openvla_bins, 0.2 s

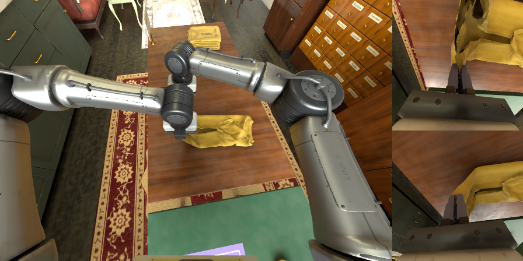R -52 -119 526, -5 50 86, 100 0 6, 3. L -51 4 467, -5 36 93, 100 1 5, 4. Base. Head 0 64. Camera 560, 0 -44 -90

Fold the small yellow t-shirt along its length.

144 124 121 128 126 129 0 143 124 121 128 126 129 0 128 128 128 128 128
